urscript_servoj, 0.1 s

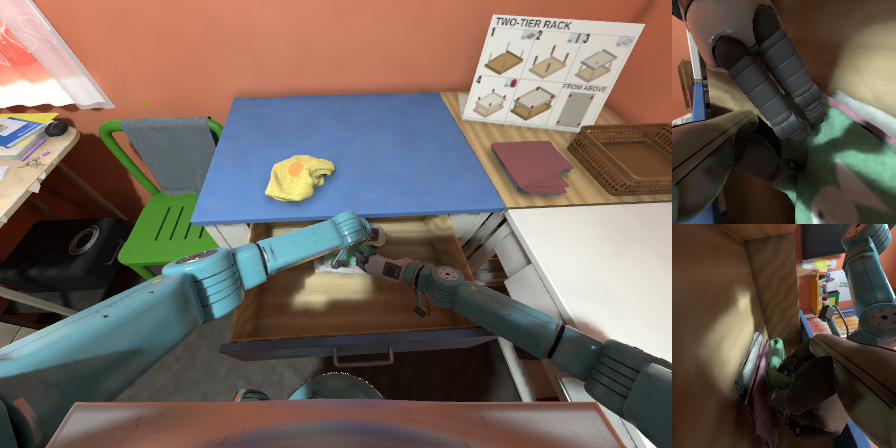R joints 27 37 -60 88 -36 9 29, 479 -88 669, 66 26 -70, 3 93 37, 23, tips 15 27 125, 21 65 126, 4 65 125. L joints 56 -3 -78 56 25 -39 -34, 563 -83 668, 60 20 -77, -3 97 23, 0, tips 15 -36 125, 22 -50 126, 5 -50 126. Torso joints 246. Base. Head 0 55. Camera 165 0 1289, 57 0 -82, 0 -100 0
servoj([0.4762, 0.6529, -1.0389, 1.5284, -0.6288, 0.1530, 0.5061]) # right
rq_move(195) # right
set_thumb([0.015, 0.027, 0.125]) # right
set_index([0.021, 0.065, 0.126]) # right
set_middle([0.004, 0.065, 0.125]) # right
servoj([0.9775, -0.0566, -1.3612, 0.9687, 0.4441, -0.6748, -0.5976]) # left
rq_move(255) # left
set_thumb([0.015, -0.036, 0.125]) # left
set_index([0.022, -0.050, 0.126]) # left
set_middle([0.005, -0.050, 0.126]) # left
set_torso([0.246])
set_base([0.000, 0.000, 0.0000])
set_head([-0.0010, 0.9586])

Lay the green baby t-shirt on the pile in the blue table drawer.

servoj([0.4860, 0.6777, -1.0575, 1.5455, -0.6176, 0.1475, 0.5262]) # right
rq_move(182) # right
set_thumb([0.015, 0.024, 0.125]) # right
set_index([0.021, 0.069, 0.126]) # right
set_middle([0.004, 0.069, 0.125]) # right
servoj([0.9775, -0.0574, -1.3616, 0.9655, 0.4458, -0.6718, -0.5993]) # left
set_thumb([0.020, -0.075, 0.106]) # left
set_index([0.017, -0.025, 0.113]) # left
set_middle([0.005, -0.037, 0.119]) # left
set_head([-0.0021, 0.9584])
